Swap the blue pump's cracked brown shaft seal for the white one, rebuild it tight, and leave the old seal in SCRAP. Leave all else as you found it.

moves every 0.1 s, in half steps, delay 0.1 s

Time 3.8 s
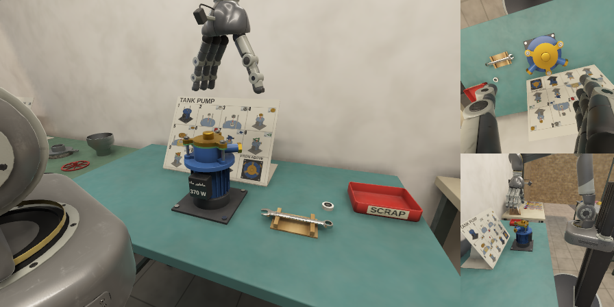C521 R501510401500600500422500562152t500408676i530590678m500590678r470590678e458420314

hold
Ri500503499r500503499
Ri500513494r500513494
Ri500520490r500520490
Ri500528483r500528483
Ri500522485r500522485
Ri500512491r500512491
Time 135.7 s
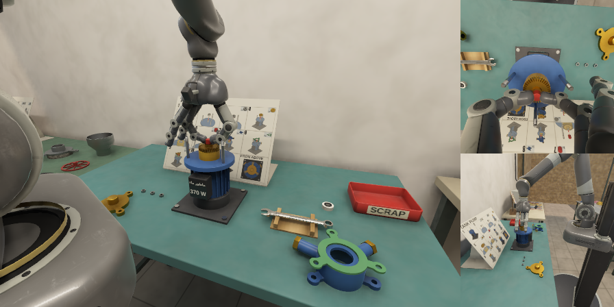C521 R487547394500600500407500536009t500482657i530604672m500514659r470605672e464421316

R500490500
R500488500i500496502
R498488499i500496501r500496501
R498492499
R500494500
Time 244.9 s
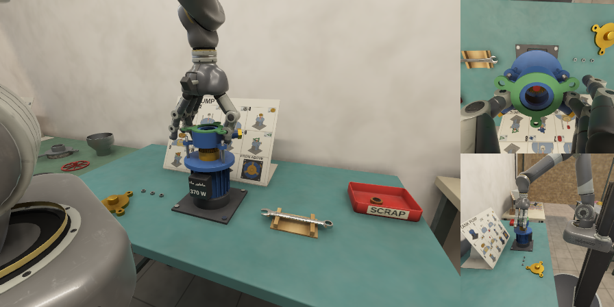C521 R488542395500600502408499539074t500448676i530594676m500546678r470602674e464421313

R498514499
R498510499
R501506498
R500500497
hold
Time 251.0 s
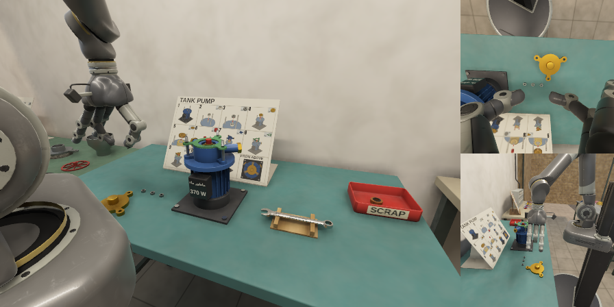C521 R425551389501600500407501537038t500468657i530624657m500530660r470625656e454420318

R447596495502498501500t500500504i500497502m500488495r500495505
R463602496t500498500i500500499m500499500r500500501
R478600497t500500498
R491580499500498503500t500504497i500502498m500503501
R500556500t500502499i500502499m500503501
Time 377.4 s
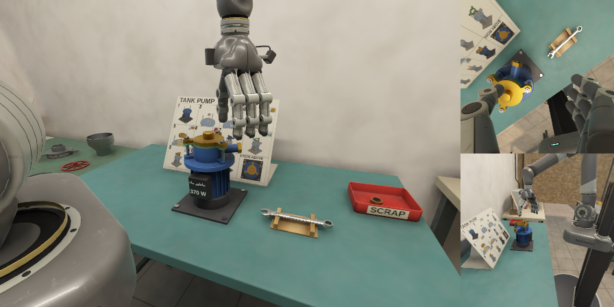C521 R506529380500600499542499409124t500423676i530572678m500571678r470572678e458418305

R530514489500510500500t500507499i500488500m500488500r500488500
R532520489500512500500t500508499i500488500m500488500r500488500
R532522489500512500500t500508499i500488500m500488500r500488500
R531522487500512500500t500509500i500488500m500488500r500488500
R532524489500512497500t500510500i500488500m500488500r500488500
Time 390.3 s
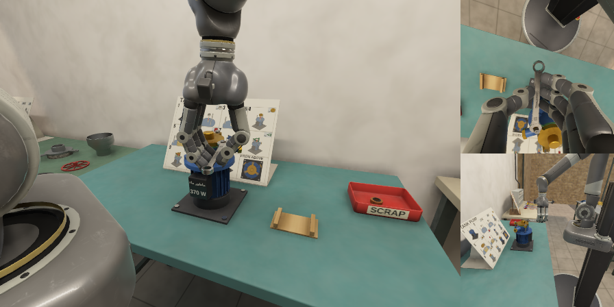C521 R495541355493600502401492515007t500484675i530514678m500514678r470514678e445417293

R497496493500502500500
R484496489500516500500
R474494489500528500500
R483472503500526500500
R501452523498524499500
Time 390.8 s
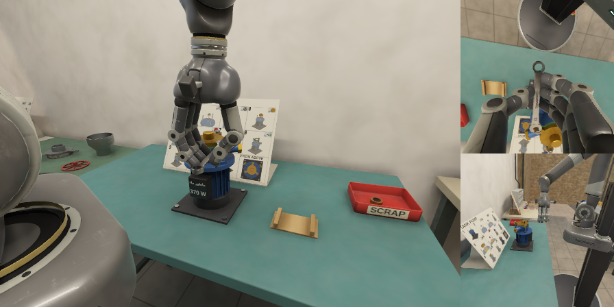C521 R491538354493600503405493530007t500484675i530514678m500514678r470514678e440417289

R522454559496542499500t500524489
R535464590494564498500
R540478596494574498500
R538486588495576497500
R536492584498576496500
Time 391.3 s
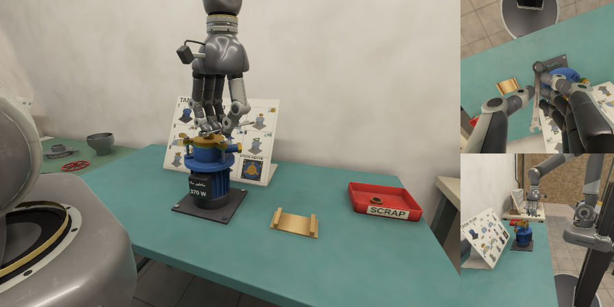C521 R499529373496600500432497574007t500484676i530514678m500514678r470514678e449417298

R534500585499574494500
R527510570499558494500
R516516548501536496500
R508514523502518497500
R503506507
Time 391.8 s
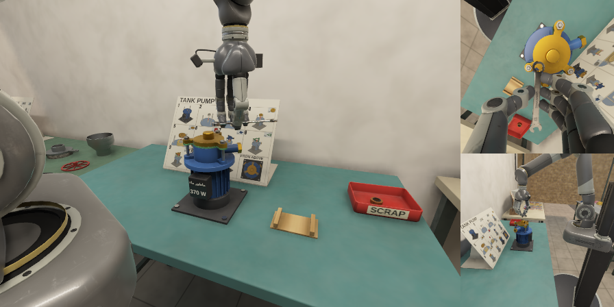C521 R506531391500600499480501598007t500484676i530514678m500514678r470514678e463420314

hold
R500498500
hold
hold
hold
R485488472502484501500
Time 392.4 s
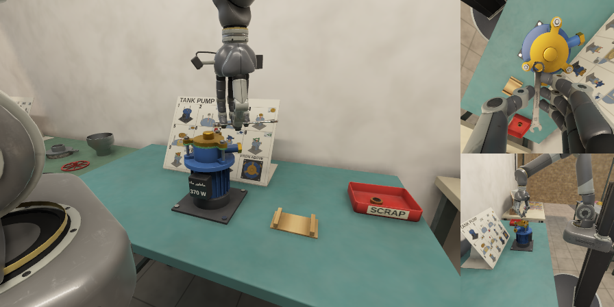C521 R506531392500600500480500598007t500484676i530514678m500514678r470514678e462420313

R470480442500466503500
R463482418500450503500
R463494406502436504500
R472504404502428504500
R481508409502426504500
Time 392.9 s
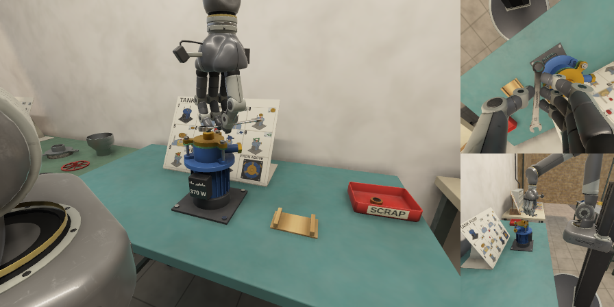C521 R497529370498600502434497575007t500484676i530514678m500514678r470514678e447417296

R486516415502426504500e471500451
R487528420502424504500
R488538433502434504500
R496544461502460501500
R499538484500482500500
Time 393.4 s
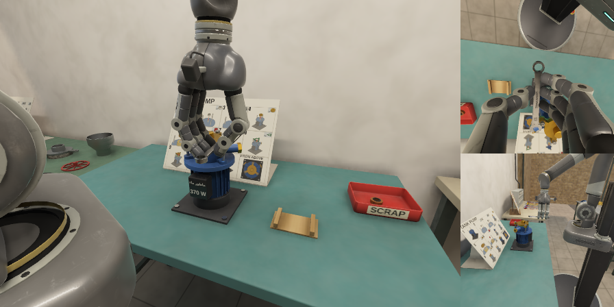C521 R494536352494600503404493526007t500484676i530514678m500514678r470514678e441417287

R501520496499494502500
hold
hold
R500498500
hold
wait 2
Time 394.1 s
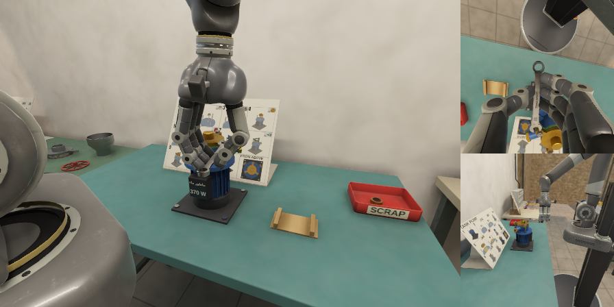C521 R494540351493600502403493521007t500484676i530514678m500514678r470514678e443417288

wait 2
R497502508
R494504515500502500500
R493504517
R494502515
R498502510
R501502506
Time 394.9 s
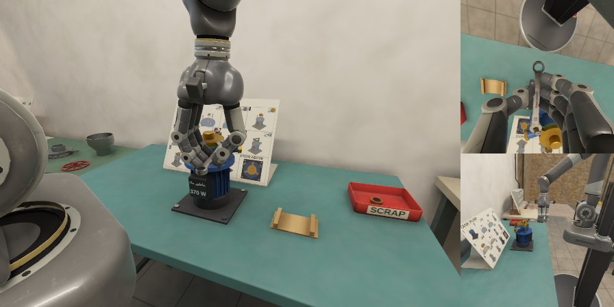C521 R493541354493600502403493522007t500484676i530514678m500514678r470514678e445416291

R506500502500496500500
R512498501500490500500
R522500500502482501500
R529500501503474500500
R532500503501470498500
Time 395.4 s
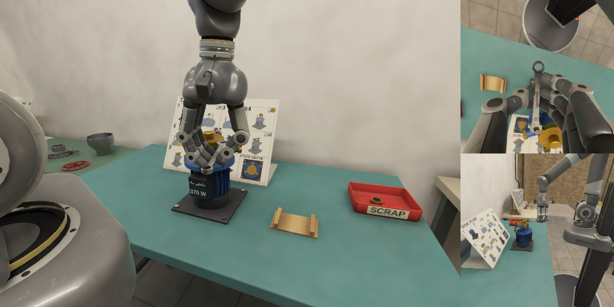C521 R496541355492600502401492511007t500484676i530514678m500514678r470514678e447416293

R529500503500470500500m500486494
R523500506500476500500
R513498509501484498500
R505498511501492498500
R499498512500496500500
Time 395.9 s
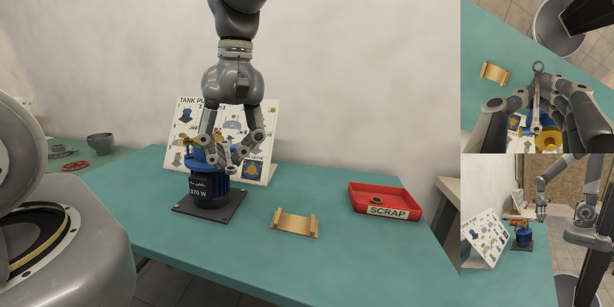C521 R502541355492600500401493489007t500484676i530514678m500514677r470514678e451417297

hold
R498500510
hold
R498498510
hold
R499498502
R499496494501502498500
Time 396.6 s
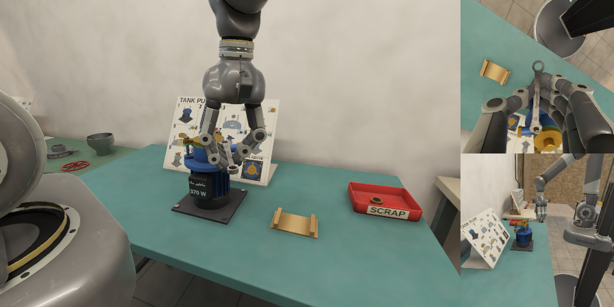C521 R502541355492600500401492488007t500484676i530514678m500514677r470514677e451417297

R488496486500514500500
R478494482500528500500
R485472497500526500500
R495452521498524499500
R505454559497540498500
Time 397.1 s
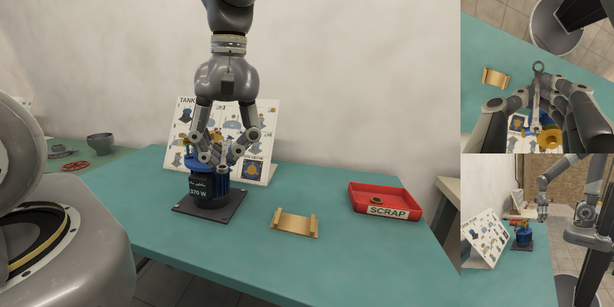C521 R499536354493600501400493505007t500484676i530514678m500514677r470514677e446416292

R506466592495560497500
R509478602495572497500
R513484597498578496500
R513492590499578494500
R510498590499574494500
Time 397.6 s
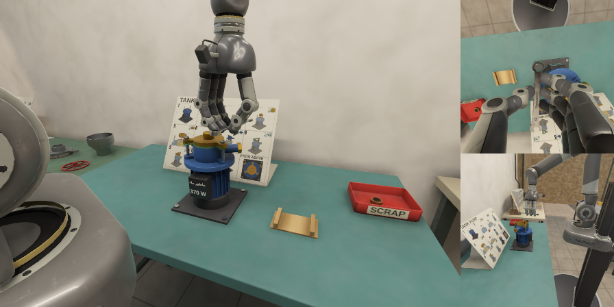C521 R502529376497600500418497558007t500484676i530514678m500514677r470514677e453417303

R507508578501560496500
R504516554502538497500
R500514527501520498500
R501506508
R500502500503500500500
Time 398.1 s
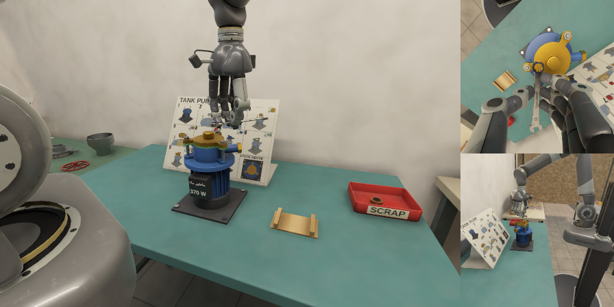C521 R503531394500600499454501589007t500484676i530514678m500514677r470514677e460420316

hold
hold
hold
hold
R497496498
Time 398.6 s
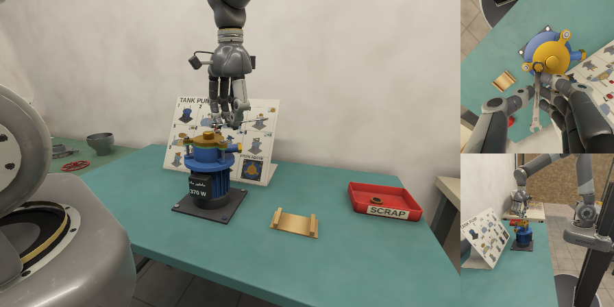C521 R503532394500600500454500589007t500484676i530514678m500514677r470514677e460420315

R479484488500496500500
R456474476502490501500
R428476460502484501500
R410486447502478501500
R406496442503474502500
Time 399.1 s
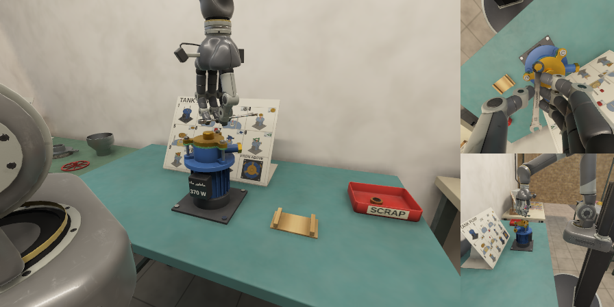C521 R491527387499600501446498584007t500484676i530514678m500514677r470514677e451417303

R408504440502470504500
R411512442502470504500
R411518445502472504500
R412526448502474504500
R420534454502478504500
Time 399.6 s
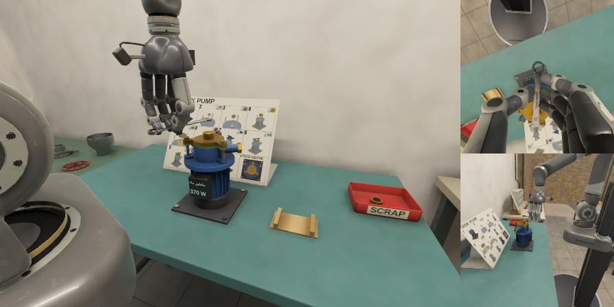C521 R468529373497600504427495568007t500484676i530514678m500514677r470514677e441417286

R446544469500486503500
R471548485500492503500
R489530495
hold
hold
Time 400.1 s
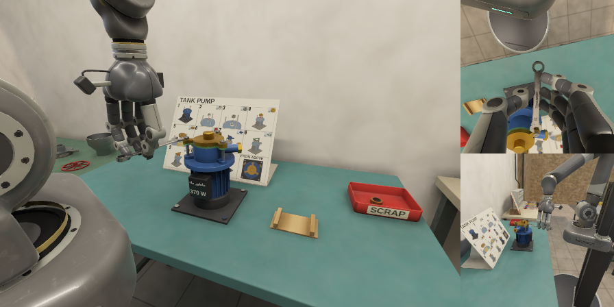C521 R455540365494600505419493558007t500484676i530514678m500514677r470514677e439417281

R502500501
hold
hold
hold
hold
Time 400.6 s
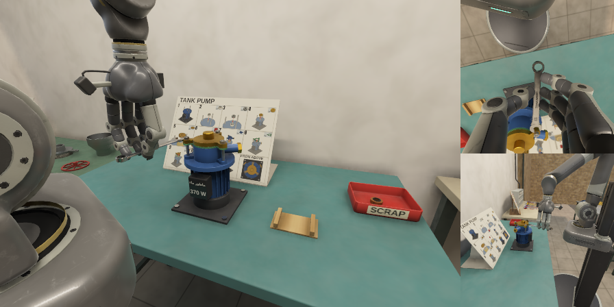C521 R455540365494600505419492559007t500484676i530514678m500514677r470514677e439417281

hold
R505502503
R510504510
R512502514
R511500512
R506502509
R501502506
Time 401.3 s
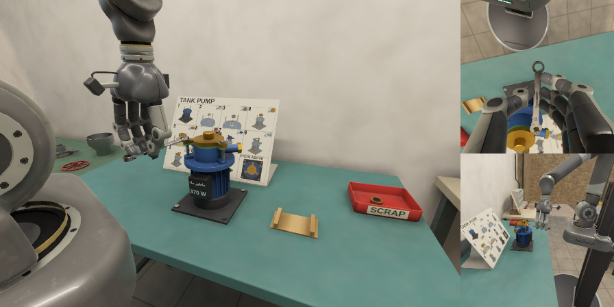C521 R457541368494600505419492559007t500484676i530514678m500514677r470514677e440417285

R495500507500504500500
R490498508500510500500
R482498515500518500500
R479500519500526500500
R477500523500530500500
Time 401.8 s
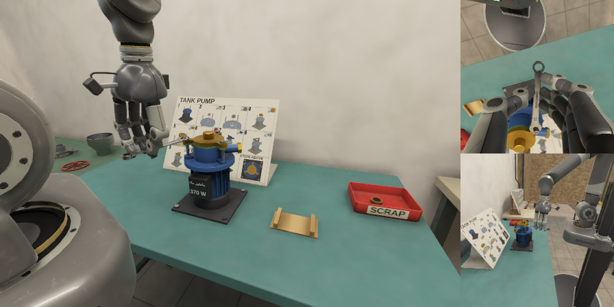C521 R455541370494600505424493565007t500484676i530514678m500514677r470514677e441417287

R480500522500530500500
R487500518502522501500
R494498515502514501500
R499498512502508501500
R503500510500504500500
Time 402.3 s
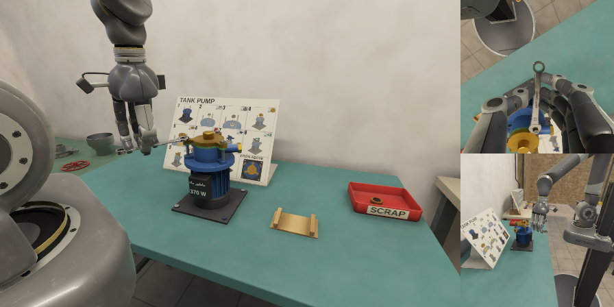C521 R451541376496600506443492582007t500484676i530514678m500514677r470513677e442417291

R504500505501502498500
hold
hold
R502500501
R504500505500504500500
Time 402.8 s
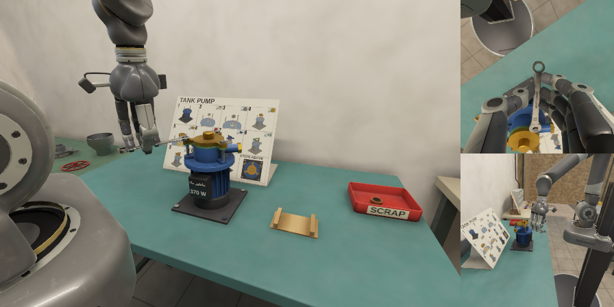C521 R451541377496600507444492582007t500484676i530514678m500514677r470514677e442417292

R495498518500520500500
R484498530500538500500
R484500537500546500500
R485500538500546500500
R490500539500546500500
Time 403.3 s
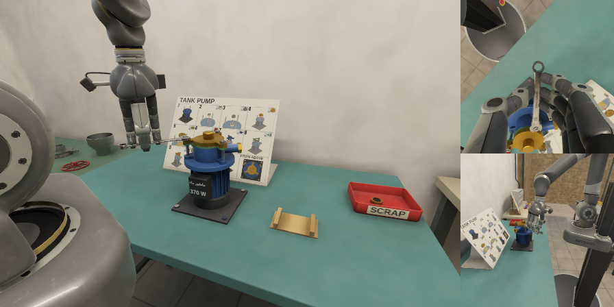C521 R448541384498600507470493595007t500484676i530513678m500514677r470514677e445417298

R493498541502546501500
R496498544502546501500
R500500542501546498500
R505500542501546498500
R507500542502546501500
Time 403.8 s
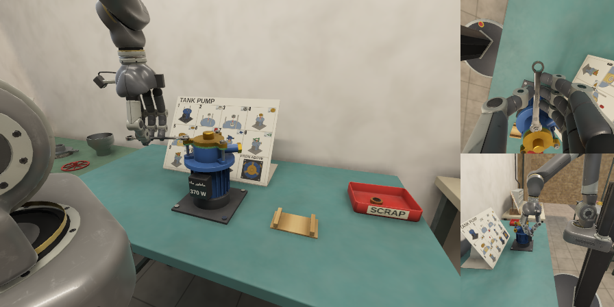C521 R447541394501600507510493599007t500483676i530513678m500514677r470514677e448418307

R513498541502546501500
R515498538501542498500
R510500524501526498500
hold
hold
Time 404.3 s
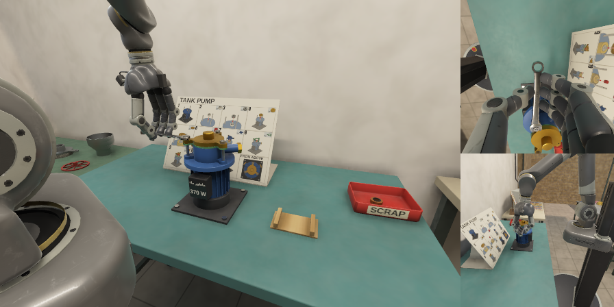C521 R450541404504600506547493588007t500483676i530513678m500514677r470514677e451420316

hold
R508500510502512501500
R513498519502522501500
R516498523500526500500
R517500521500528500500t500525488m500488495r500486495
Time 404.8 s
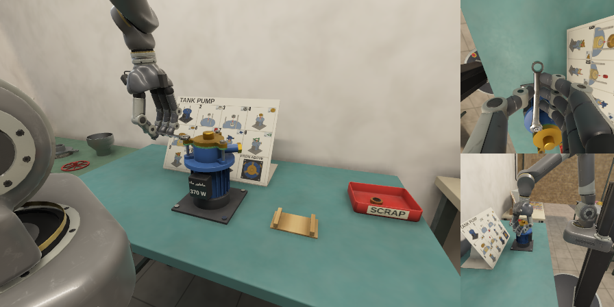C521 R451541406504600506554493584007t500483676i530513678m500513677r470514677e452420318

R517500521501526498500
R518498520501524498500
R514500512500516500500
hold
R503498502
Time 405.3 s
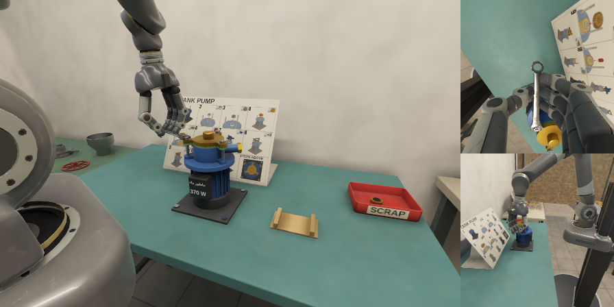C521 R454541410505600504572493569007t500483676i530513678m500513677r470514678e453421322

hold
R505500503
R510500507503508500500
R514498512503516500500
R510498510500512500500
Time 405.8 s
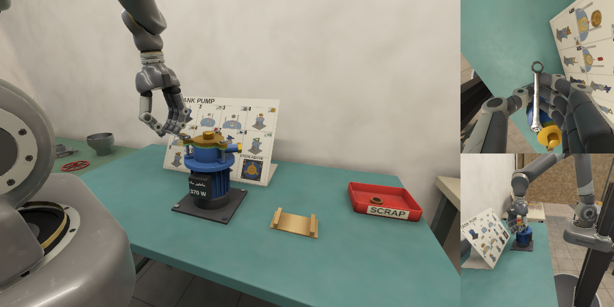C521 R455541411506600505574493567007t500483676i530513678m500513677r470514678e453422323

R507500505
hold
hold
R510500507501508498500
R515500510500514500500
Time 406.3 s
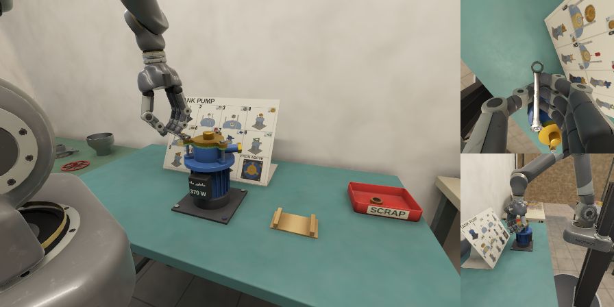C521 R456541412506600504579493561007t500483676i530512678m500513677r470514678e453422324

R513500509500510500500
hold
hold
R510498507503506500500
R516500509502514501500
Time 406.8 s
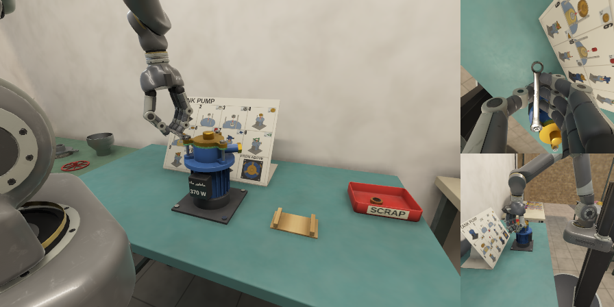C521 R457541413506600504583493555007t500483676i530512678m500513677r470514678e454422325

R513500506500510500500
hold
hold
R511498505503506500500
R516500509500514500500
